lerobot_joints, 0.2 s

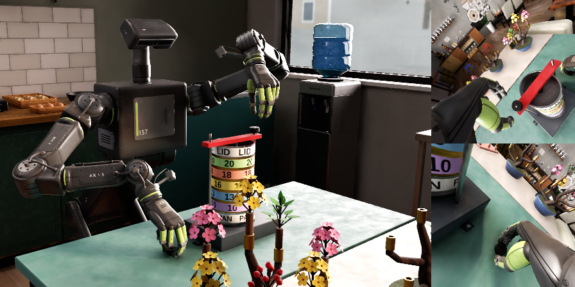R joints 44 52 -55 111 40 -68 43, 500 -220 15, 0 0 -100, 99 16 0, 27, tips 15 26 125, 24 68 125, 6 67 125, -10 40 66, -22 39 60. L joints 119 38 -86 100 90 -81 46, 491 102 353, 0 1 -100, -95 31 0, 47, tips 15 -16 124, 24 -77 125, 6 -77 125, -10 -41 62, -22 -40 56. Torso joints 310. Base. Camera 1531 -946 587, -74 63 -22, 65 76 1
{"right_j1.pos": 44.4, "right_j2.pos": 52.3, "right_j3.pos": -54.7, "right_j4.pos": 111.4, "right_j5.pos": 39.9, "right_j6.pos": -68.0, "right_j7.pos": 43.3, "right_grip.pos": 28, "right_thumb_x.pos": 15.4, "right_thumb_y.pos": 25.8, "right_thumb_z.pos": 125.0, "right_index_x.pos": 23.9, "right_index_y.pos": 67.5, "right_index_z.pos": 125.5, "right_middle_x.pos": 6.4, "right_middle_y.pos": 67.4, "right_middle_z.pos": 125.4, "right_ring_x.pos": -10.1, "right_ring_y.pos": 40.0, "right_ring_z.pos": 66.3, "right_little_x.pos": -21.6, "right_little_y.pos": 38.7, "right_little_z.pos": 59.6, "left_j1.pos": 118.8, "left_j2.pos": 37.7, "left_j3.pos": -85.9, "left_j4.pos": 99.5, "left_j5.pos": 89.9, "left_j6.pos": -81.5, "left_j7.pos": 46.3, "left_grip.pos": 49, "left_thumb_x.pos": 15.3, "left_thumb_y.pos": -15.6, "left_thumb_z.pos": 124.4, "left_index_x.pos": 23.7, "left_index_y.pos": -77.4, "left_index_z.pos": 125.4, "left_middle_x.pos": 5.8, "left_middle_y.pos": -77.1, "left_middle_z.pos": 125.1, "left_ring_x.pos": -10.3, "left_ring_y.pos": -40.6, "left_ring_z.pos": 62.0, "left_little_x.pos": -21.8, "left_little_y.pos": -39.7, "left_little_z.pos": 56.2, "t1.pos": 310.3, "forward.pos": 0.0, "left.pos": 0.0, "turn_left.pos": 0.0}

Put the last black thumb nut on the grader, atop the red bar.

{"right_j1.pos": 44.4, "right_j2.pos": 52.2, "right_j3.pos": -54.7, "right_j4.pos": 111.2, "right_j5.pos": 39.8, "right_j6.pos": -67.9, "right_j7.pos": 43.3, "right_grip.pos": 11, "right_thumb_x.pos": 15.4, "right_thumb_y.pos": 26.8, "right_thumb_z.pos": 124.0, "right_index_x.pos": 23.8, "right_index_y.pos": 66.5, "right_index_z.pos": 125.5, "right_middle_x.pos": 6.4, "right_middle_y.pos": 62.4, "right_middle_z.pos": 125.4, "right_ring_x.pos": -10.2, "right_ring_y.pos": 40.1, "right_ring_z.pos": 66.0, "right_little_x.pos": -21.4, "right_little_y.pos": 38.7, "right_little_z.pos": 59.7, "left_j1.pos": 119.8, "left_j2.pos": 41.2, "left_j3.pos": -85.9, "left_j4.pos": 99.5, "left_j5.pos": 91.6, "left_j6.pos": -82.0, "left_j7.pos": 42.7, "left_grip.pos": 48, "left_thumb_x.pos": 15.0, "left_thumb_y.pos": -16.4, "left_thumb_z.pos": 124.4, "left_index_x.pos": 23.8, "left_index_y.pos": -77.1, "left_index_z.pos": 125.3, "left_middle_x.pos": 5.8, "left_middle_y.pos": -77.3, "left_middle_z.pos": 125.1, "left_ring_x.pos": -10.5, "left_ring_y.pos": -40.4, "left_ring_z.pos": 63.4, "left_little_x.pos": -22.0, "left_little_y.pos": -40.2, "left_little_z.pos": 57.4, "t1.pos": 310.5, "forward.pos": -0.2, "left.pos": 0.0, "turn_left.pos": 0.0}
